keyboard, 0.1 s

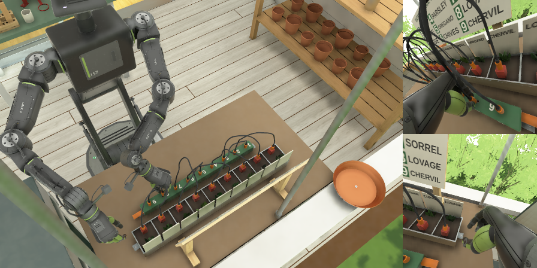R -256 1266 370, 37 91 17, 44 -1 -90, 12, tips 15 27 124, 15 66 125, 6 43 74, -10 40 66, -21 39 59. L -122 1334 550, 4 99 -10, -98 6 19, 2, tips 11 -34 125, 16 -57 127, 6 -45 63, -10 -43 56, -22 -42 51. Base. Camera 2206, 2 85 53, 100 -3 0

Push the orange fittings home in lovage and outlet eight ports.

R> x1 L> x2 thumb 0 -2 -2 index 0 3 -1
